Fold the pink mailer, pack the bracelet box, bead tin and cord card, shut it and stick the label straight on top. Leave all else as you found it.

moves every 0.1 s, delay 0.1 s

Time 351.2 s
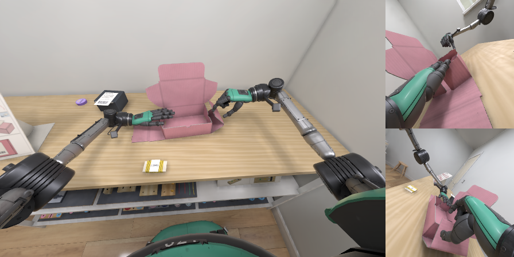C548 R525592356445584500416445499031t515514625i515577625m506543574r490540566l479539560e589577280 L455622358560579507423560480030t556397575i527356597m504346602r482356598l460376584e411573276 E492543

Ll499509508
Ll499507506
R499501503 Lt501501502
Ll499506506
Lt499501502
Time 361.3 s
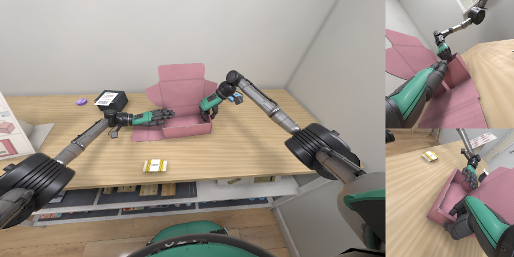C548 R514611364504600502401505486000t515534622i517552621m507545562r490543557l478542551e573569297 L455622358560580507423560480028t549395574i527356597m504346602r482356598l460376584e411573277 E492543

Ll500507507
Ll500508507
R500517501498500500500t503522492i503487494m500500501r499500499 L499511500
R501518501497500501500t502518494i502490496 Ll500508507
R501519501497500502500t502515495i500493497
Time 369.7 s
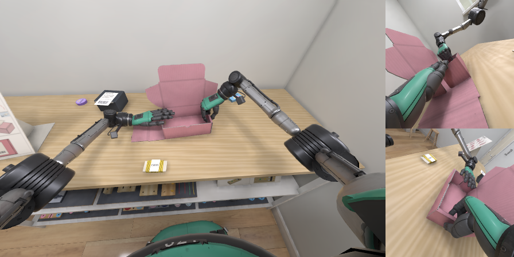C548 R514611364500600500401500487000t515534624i517552624m506545562r490543556l478541551e573569297 L455622358560579507423560480029t550395575i527356597m504346602r482356598l459376584e411573276 E492543

L500510500
Ri505475485l500501500 Lt499501502l499506506
R501508502500500499500 Lt499500501l499508508
hold
R501508502499500499500 Ll499505505
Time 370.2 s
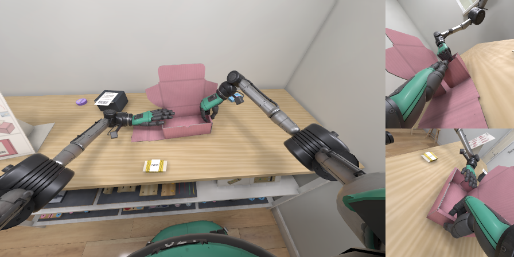C548 R514611364503600502401503487000t515534624i517552623m507545562r490543556l478542551e573569297 L455622358560580507423560480028t550395575i527356597m504346602r482356598l459378586e411573276 E492543

Lt500501501l500505505
Lt501501501
Rt502528488i505474484 Ll500505505
R500509502 Lt500501501
R498510501
R498510501
Ri505473483 L500510501t499500502
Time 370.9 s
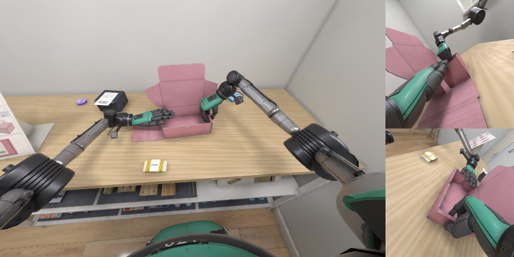C548 R514611364503600501401504487000t514534624i517551623m507545562r490543556l478542551e573569297 L455622358560580506423560480028t550395574i527356597m504346602r482356598l460378585e411573276 E492543

hold
Lt498500502
Lt499501501
R499510502 L499508500
R499511501 L497498500t501502502l499505506
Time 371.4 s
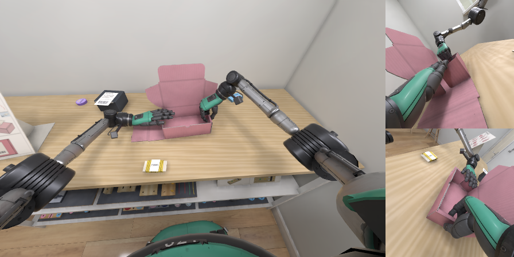C548 R514611364504600501401504488000t514533624i518551623m507545562r490543556l478542551e573569297 L455622358560580506423560480028t550394574i527356597m504346602r482356598l460378585e411573277 E492543

L493488499497499503500
R499511501t504532486i504478488 L484481495498499505500t504502501
L472479490499499508500t505501499l501501501
L460480485500499510500l501497497
L453482483501498512500l501496496e459483473
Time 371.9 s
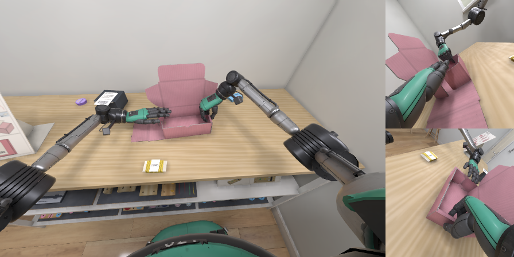C548 R514611364504600501401504487000t515533624i517551623m507545562r490543556l478542551e573569297 L449616355554584506419554478030t553396576i527356597m504346602r482356598l459382591e401572270 E492543

L450483482502498513500l500496495
L454484483501499512500
L471490490500499508500
hold
hold
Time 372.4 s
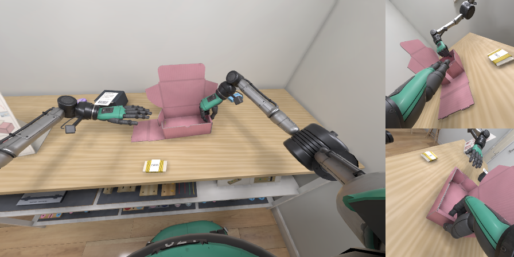C548 R514611364504600501401504487000t515533624i517551623m507545562r490543556l478542551e573569297 L427608346537593510410538477030t555396575i527356597m504346602r482356598l460378585e384564258 E492543

L500502502
hold
Li500501501
Lt513509505i498506506m500510510r500502502
Lt523535522i493516516m499550524r501525518l501509508
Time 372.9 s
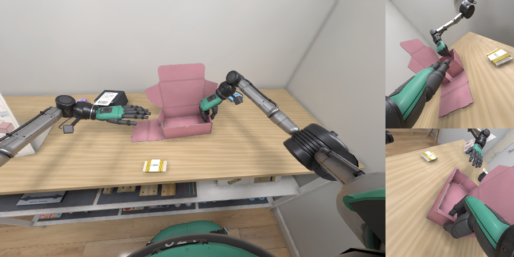C548 R514611364504600501401504487000t515533624i517551623m507545562r490543556l478542551e573569297 L427608346536593509410537476030t555396575i527357597m504346602r482356598l460377585e384564258 E492543

Lt512565539i491525520m500594506r504576517l507545519
Lt475587544i491532520m502594466r507598480l516577499
Lt446582529m503558453r507573451l517569469
Lt448554511r504530455l506540460
Lt469527499l506509475
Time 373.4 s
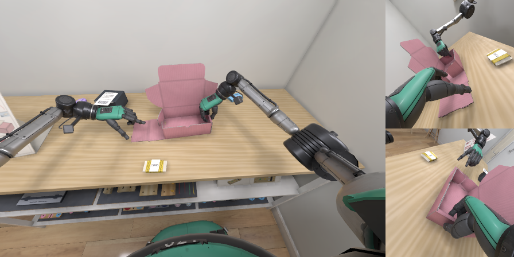C548 R514611364504600501401504487000t515533624i517551623m507545562r490543556l478542551e573569297 L427608346536593509410537476045t549484624i516394624m506454588r489456589l472452588e384564258 E492543

Lt491512497m500500494r500501494l504500491
Lt494505498r500500496l502499495
Lr500499497
hold
hold
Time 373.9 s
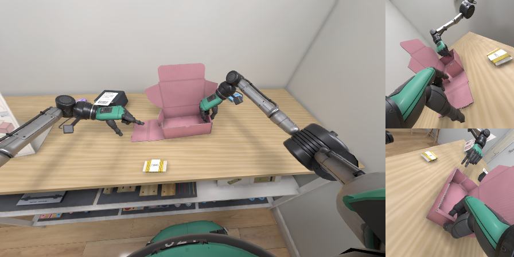C548 R514611364504600501401504487000t515533624i517551623m507545562r490543556l478542551e573569297 L427608346536593509410537476070t516512623i515399625m506456575r490460566l479461560e384564258 E492543

hold
hold
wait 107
L501496501506499505500t500491502i500504501
L503491499511497511500t500489502i500505501
L504487498514496514500i500505500
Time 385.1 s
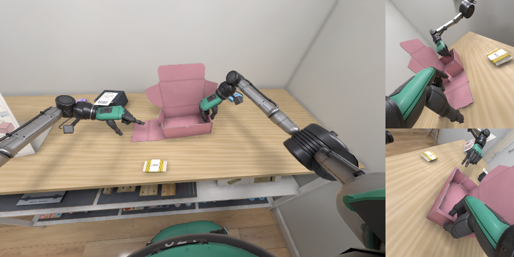C548 R514611364504600501401504487000t515533624i517551623m507545562r490543556l478542551e573569297 L427607346534593512410536477069t515511623i515398625m506456574r490460566l479461560e383564257 E492543

L504488497514495514500t500495500
L504489498514495514500t500496500
L504490498514496515500t500497500
L506491502513496514500t500496499
L508492508511497512500t500496498
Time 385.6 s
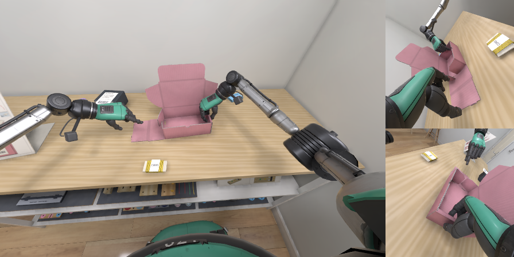C548 R514611364504600501401504487000t515533624i517551623m507545562r490543556l478542551e573569297 L428601345508593537404518477053t515499625i515407627m506456574r490460566l479461560e375558247 E492543

L512494523507498507500t500496496i500492498e506498516
L516497537504499504500t500495493
L517502545
L516509543t500496494i500496499
L513519531t500494491
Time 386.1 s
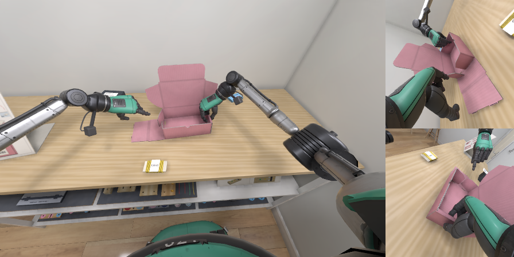C548 R514612364504600501401504487000t515533624i517551623m507545562r490543556l478542551e573569297 L434598357496588548404509475049t516492618i515400626m506456574r490460566l479461560e380558255 E492543

L510527518t500494491
L510530507t501494493
L512525502t501494496
L517517499t501497498
L521510498t501493499
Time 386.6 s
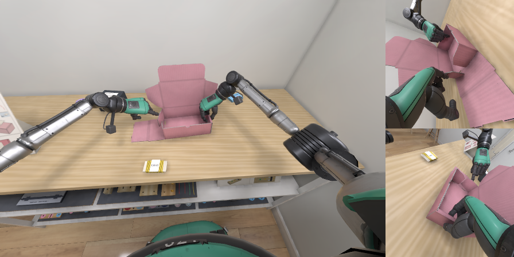C548 R514612364504600501401504487000t515533624i517551623m507545562r490543556l478542551e573569297 L440609366496588547404509475041t516483607i515398625m506456574r490460566l479461560e387564263 E492543

L524505500t500495500
L525504503t500496500
L524502506t500499500e509500511
L521501507
L512497506t500502500
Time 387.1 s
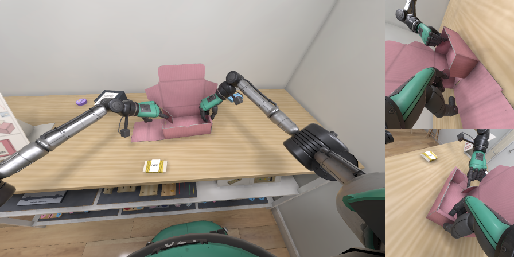C548 R514612364504600501401504487000t515533624i517551623m507545562r490543556l478542551e573569297 L451612365496588547404509475034t517477607i515399625m506456574r490460566l479461560e391566266 E492543

L502494503t499503500i500504501m500500499
L492487500t500500499i500509502m500500497r500500497l500500498
L486480498t500496499i500514503l500500497
L486473499t500494498i500512502m500500497r500500497
L488470501i500508501m500500497r500500497l501500497
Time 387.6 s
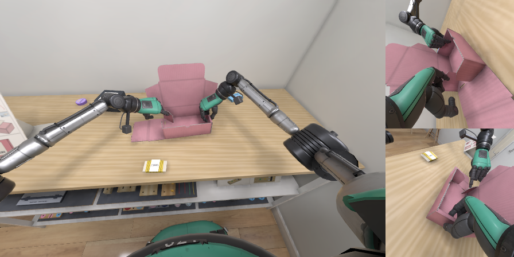C548 R514611364504600501401504487000t515533624i517551623m507545562r490543556l478542551e573569297 L452607365496588548404509475030t517477606i516408627m506456572r490460564l479461558e390563267 E492543

L494479503m500500497r500500497
L499491503t500499500m500500497r500500497l501499498
L503500503t500507502i499487497m500500505r500500505l500500504
L503501503t500502502i499489497
L505501504t501500501i500492497
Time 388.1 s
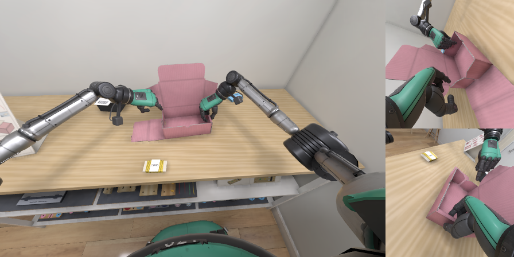C548 R514611364504600501401504487000t515533624i517551623m507545562r490543556l478542551e573569297 L449598366496588548404509475024t517474605i515413628m506456569r491460561l479460555e388560266 E492543

L507500505i500501499
L506501504i500504500
Lt500499500i500506497
Li500505496
Li500505492
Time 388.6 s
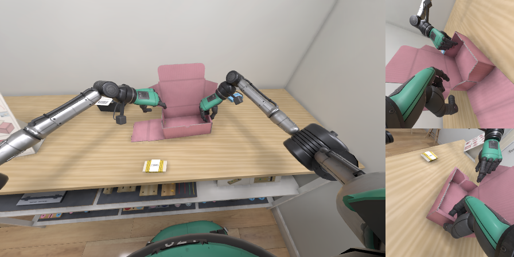C548 R514611364504600501401504487000t515533624i517551623m507545562r490543556l478542551e573569297 L452597366496588548404509475026t518474606i515410625m506456574r490460566l479461559e390560268 E492543

Li500504492
L500501502i500504492
Lt499504500i500504492
L500502504t499508500i501505492
Li501505495
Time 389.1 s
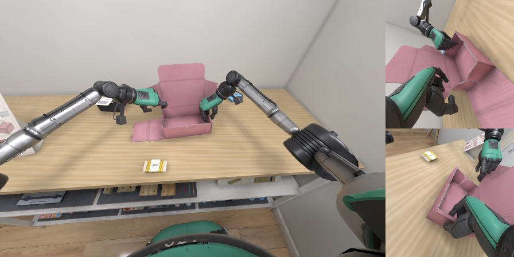C548 R514611364504600501401504487000t515533624i517551623m507545562r490543556l478542551e573569297 L452597366496588548404509475022t517474606i515418613m506456574r490460566l479461559e390560268 E492543

Li501505498
Li501505500
Li500505500
Li500505500
Li500505500
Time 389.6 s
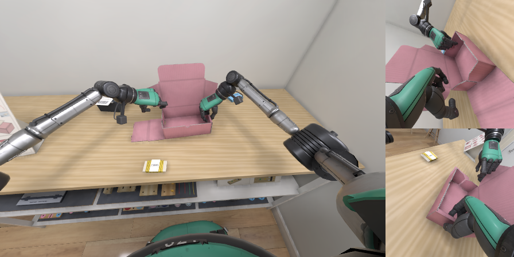C548 R514611364504600501401504487000t515533624i517551623m507545562r490543556l478542551e573569297 L452598367496588548404509475025t516481606i517426608m506456574r490460566l479461559e390560268 E492543

Li501505500
Li501505500
Li501505500
L499502502i500501500
L489506496495501498500t500497500i500502499m500500499r500500499
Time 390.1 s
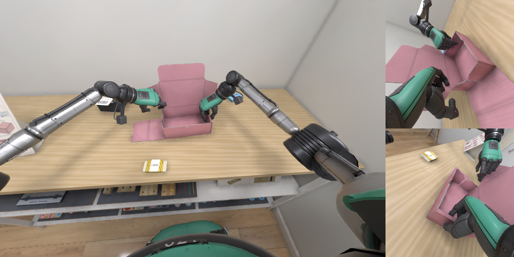C548 R514611364504600501401504487000t515533624i517551623m507545562r490543556l478542551e573569297 L452598367496588548404509475021t516481606i518434608m506456574r490460566l479461559e390560268 E492543

L477512489489502496500i500501500m500501500r499500500
L469516483484504494500t501492500i500501500
L468518482483504493500t500499500i500502500
L466518481483504492500t500497499i500504498m500500498r500500498l500500499e494499493
L463518481483504493500t501498500i500499500m500499500r501500500l500501500
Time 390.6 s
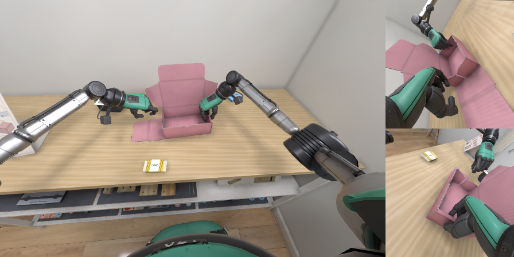C548 R514611364504600501401504487000t515533624i517551623m507545562r490543556l478542551e573569297 L442603360504595531403512477014t517476606i518436608m506457574r490460566l479461559e388561265 E492543

L461518482484504494500t501496500
L463521483486504494500i500498501r500500501l500500501
L471524487489503495500t500498499i500503499l500499500
L479528492493502497500t500499500i499500500
L488526497t500499500i500499500
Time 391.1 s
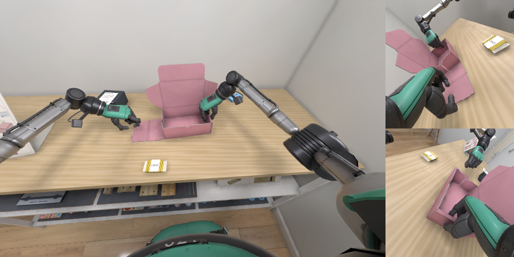C548 R514611364504600501401504487000t515533624i517551623m507545562r490543556l478542551e573569297 L424613349516598507404517480011t517472606i518436607m506456574r490460566l479461560e387562263 E492543

L493523500498500500500
L498519502l500501500
L499516502
L500510502
L500505502
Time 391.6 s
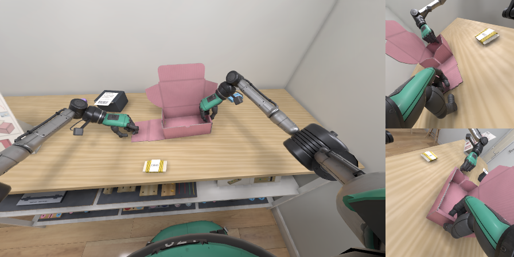C548 R514611364504600501401504487000t515533624i517551623m507545562r490543556l478542551e573569297 L421623348517598504404518480011t517471606i518435607m506456574r490460566l478461559e390566264 E492543

Lt500500501
hold
hold
L504503502
L507502503t500501501
L510502503
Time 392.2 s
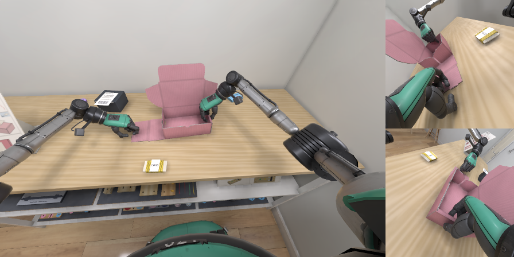C548 R514611364504600501401504487000t515533624i517551623m507545562r490543556l478542551e573569297 L422623348517599504404517480011t517471606i518435607m506456574r490460566l478461559e390566265 E492543

L510502503
L510502503t500500501
L509502503
L507502502
L506501502500500498500
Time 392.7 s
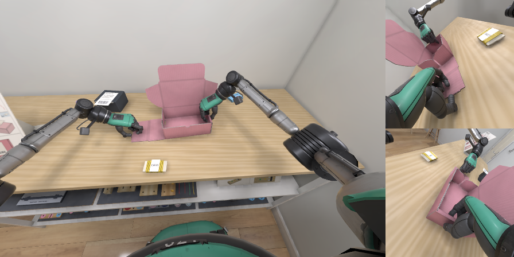C548 R514612364504600501401504487000t515533624i517551623m507545562r490543556l478542551e573569297 L426623349517599504404517480012t517473607i518435607m506456574r490460566l478461559e391566265 E492543

L505499502501500495500
L505497502501500492500t500497499
L505494502502500490500e499501499
L505491503502500490500t501495497
L506488503502500492500
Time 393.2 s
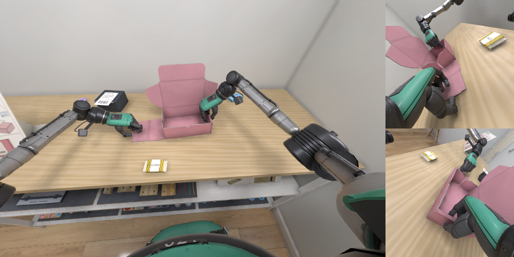C548 R514611364504600501401504487000t515533624i517551623m507545562r490543556l478542551e573569297 L427621349527596506406527480015t517476609i518435608m506456574r490460566l478461559e391567264 E492543

L508488503501500494500t501493496
L511487503500501496500t500492496
L513487503t500491496
L517486504500501500500t500491495
L520486505499500502500t501491496
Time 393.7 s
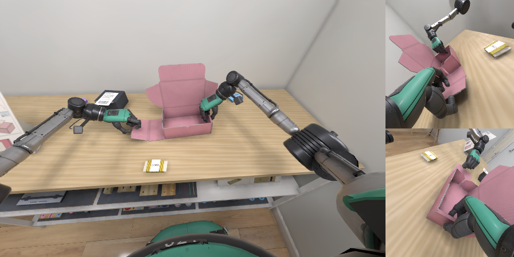C548 R514612364504600501401504487000t515533624i517550623m507545562r490543556l478542551e573569297 L428614349533594507408534480013t517474606i518435607m506456574r490460566l478461559e390566264 E492543

L524487505t501492497
L525490506t501494500
L525495505
L523500505t501500504
R500511501 L520507505499500504500
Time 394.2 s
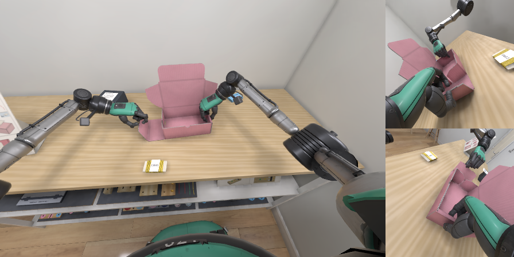C548 R514612364504600501401504487000t515533624i517551623m507545562r490543556l478542551e573569297 L438607351532595507408532480003t518463600i518435607m506456574r490460566l478461559e390565265 E492543

L517512504498500507500t500505506
L511512503499500506500t500508508
Lt499506506
Lt500505504
hold
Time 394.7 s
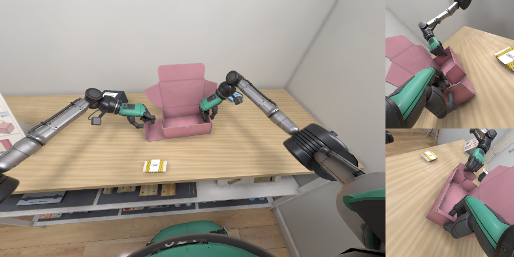C548 R514611364504600501401504487000t515533624i517551623m507545562r490543556l478542551e573569297 L443610352525597506405526480010t518470607i518435608m506456574r490460566l478461559e392565267 E492543

Lt500503501
hold
hold
Lt500499499
hold
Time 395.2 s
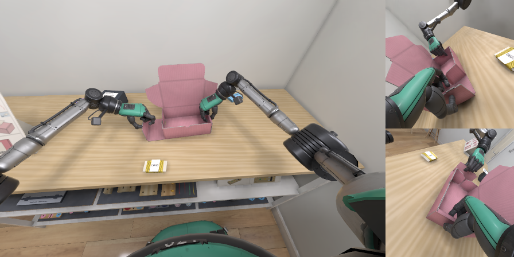C548 R514612364504600501401504487000t515533624i517551623m507545562r490543556l478542551e573569297 L443610352525597506406526480014t518474609i518435608m506456574r490460566l478461559e392565267 E492543

Lt500497498
Lt500497498
L500502502499500501500t500498498i500504500
L499504502498500503500t500499499i500505500
L498505502498500505500
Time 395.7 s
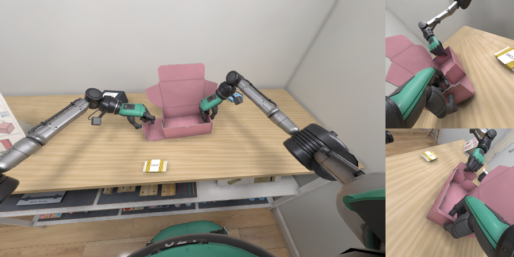C548 R514612364504600501401504487000t515533624i517551623m507545562r490543556l478542551e573569297 L443610352524597506405525480011t517472606i518436608m506456574r490460566l478461559e392565267 E492543

L498505502498500506500i501505500
L498504502499501507500i501505500
L498504502498501507500i501505500
L499504502498500506500i500505500
L500503502498500506500i500505500
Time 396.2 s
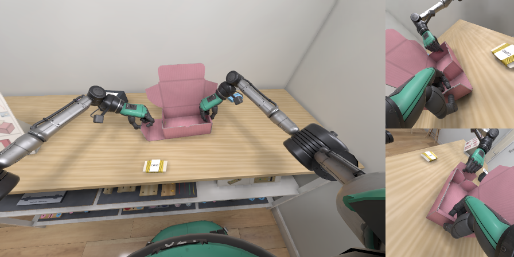C548 R514612364504600501401504487000t515533624i517551623m507545562r490543556l478542551e573569297 L441612351514599503403514480007t518472606i519444608m506456574r490460566l478461559e392563269 E492543

L502501503498500507500i500505500
L505496503498500509500t500497499i500501499
L510491504498500511500t501494498i501502497m500500498r500499498l501499498e503486511
L515487504497500514500t500491497i501505496m500500497r500500497l501499497
L519486505496500516500t500491496i501505496m500500497r500500497
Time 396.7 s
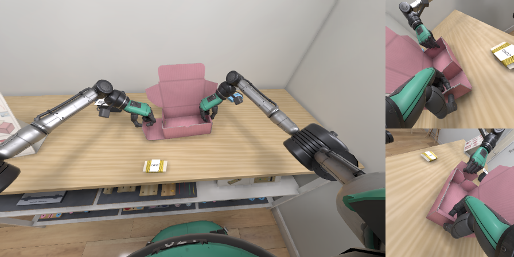C548 R514611364504600501401504487000t515533624i517551623m507545562r490543556l478542551e573569297 L443610352499600500402499479003t518470607i520448606m506456573r490459565l479461558e394560272 E492543

L524486506495500518500t500490495i501506498m500500497r500500497l501500498
L527487506496500518500t501490495m500500497r500500497l501500498
L530489507496500518500l500500498
L530492507496500516500t500490493m500500497r500500497l500500498
L530495506497500515500m500500497l500500498
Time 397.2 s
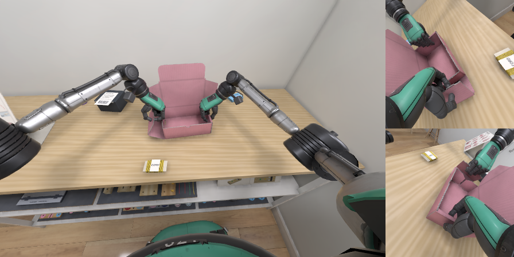C548 R514611364504600501401504487000t515533624i517551623m507545562r490543556l478542551e573569297 L453603354469595493407468481001t518469610i520453606m506453570r490460561l479460555e404551283 E492543

L527499506497500513500i500505496m500500497r500499497l500499498
L523502505497500511500i501506495m500500497l500499498
L518503504498500508500i500508494r500499498
L511503503t500492494m500500498r500499498l500499499
hold
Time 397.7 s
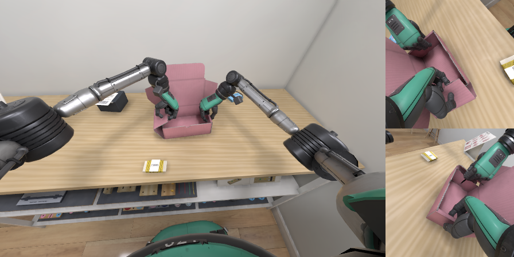C548 R514611364504600501401504487000t515533624i517551623m507545562r490543556l478542551e573569297 L463601355451586489416449482001t518467608i520448608m506453566r490458557l478459552e419546291 E492543

Lm500501498r499499499l500499499
hold
L500503501t501494497
L491499500500501493500t500497499i500504498
L479493498502501485500t500501500i500500501m500499501r501500500
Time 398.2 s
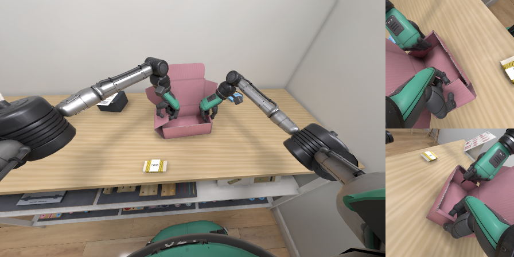C548 R514611364504600501401504487000t515533624i517551623m507545562r490543556l478542551e573569297 L463601355451586490416450482001t518467608i521448608m506454564r490458556l478458551e420546291 E492543

L469490496503500480500i500499500e452506479
L467491496503500479500t500502499i500497500
L468495496503500479500t500503500i500496500
L468499496504500480500t500505500i500494500m500500501r500501501l500501501
L468499496504499480500t499509499i498487500m500502504r499501502l500502504
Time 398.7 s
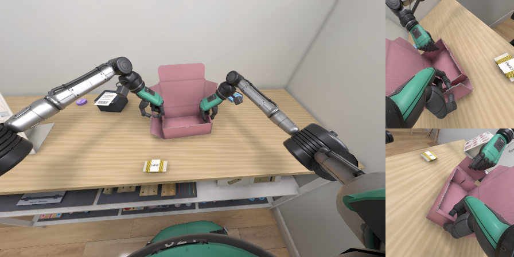C548 R514612364504600501401504487000t515533624i517551623m507545562r490543556l478542551e573569297 L450597353481598496404480480006t518470608i521445608m506453565r491458556l478458551e401550282 E492543

L469496497503500480500t499509499i498486500m500503506r499502506l500501503
L473491498503500480500i497489500m500502507l501501505
L477486499503500481500t500502500
L485489500502500486500t500499500m500500503r500500502l500500503
L493495501501500494500t500497500r500500502l500500502
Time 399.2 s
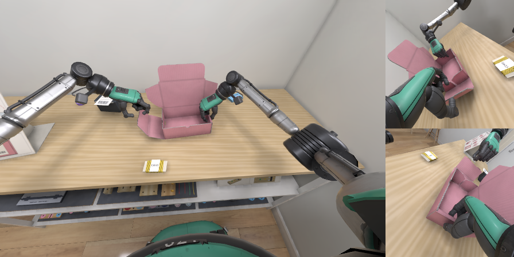C548 R514612364504600501401504487000t515533624i517551623m507545562r490543556l478542551e573569297 L438592351514599503403514480022t517480607i518430608m506456573r490460562l479460557e389556269 E492543

Lr500500502
Lm500500501r500500502
Lr500500502l501500501
Li499500501
Lt501503506i498494508
Lt502515515i497482516
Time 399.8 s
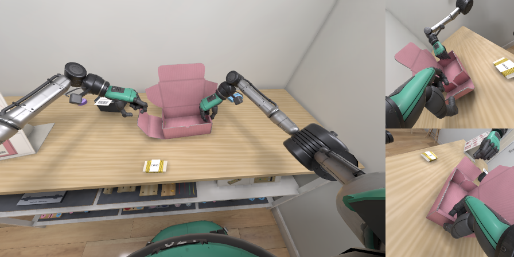C548 R514612364504600501401504487000t515533624i517551623m507545562r490543556l478542551e573569297 L437592351517599503404517480019t517477607i517429609m506456574r490460566l479460559e388556268 E492543

Lt500527516i499471514
Lt499529510i500476507l500501501
Lt499521502i501487501
Lt498509499i501493499
Lt498504499
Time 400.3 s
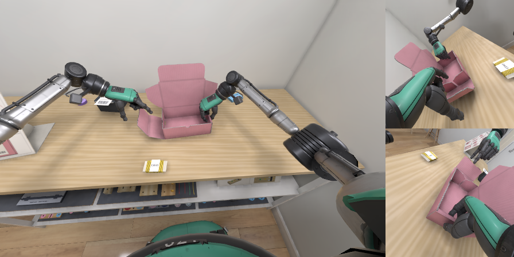C548 R514612364504600501401504487000t515533624i517551623m507545562r490543556l478542551e573569297 L437592351517599503404517480068t517510624i515398624m506456574r490460566l479461560e388556268 E492543

hold
Li500499500
hold
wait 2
L483504499501500492500t500490501i499504501
L467507496503499485500t500485502i499510502e488508482
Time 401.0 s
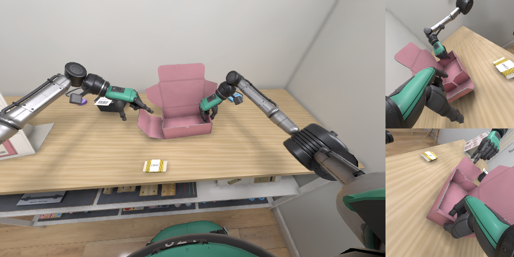C548 R514612364504600501401504487000t515533624i517551623m507545562r490543556l478542551e573569297 L437592351517599503403517480072t515512623i516394624m506456574r490460566l479461560e388556268 E492543

L457510494504499481500t500484501i500511501e488510480
L461509495504499481500t500487500i500513500
L471510497503500483500t500489500i500512500
L481512499503500486500t500494500i500513500
L492514500502500490500t500493500i500511500
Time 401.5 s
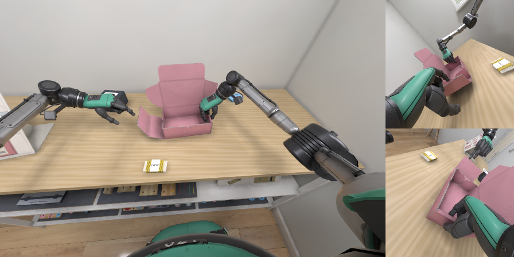C548 R514611364504600501401504487000t515533624i517551623m507545562r490543556l478542551e573569297 L422595348543590509412544481043t515492624i515411625m506456574r490460566l479461560e384561261 E492543

L498515501501500492500i500505500
L502515502501500493500t500497500i500503500
L502515503501500493500t500502500i500501500
L503513503501500494500t500497500i500506500m500500499r500500499l500500499
L504512503501500495500t500499500i500501500m500501500r501500500l501500500
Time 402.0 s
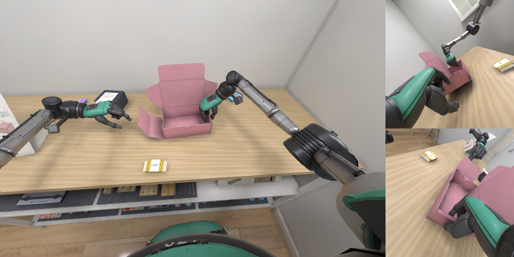C548 R514611364504600501401504487000t515533624i517551623m507545562r490543556l478542551e573569297 L421601347557582512420558483032t515486624i515421625m506456574r490460566l479461560e388566261 E492543

L505511503501500496500t500495500i500505500r501500500
L504511503500500496500t500499500i500498500m500500501r500500501
L504510503500500496500
L505510503501500496500t500501500
L506509503501500496500
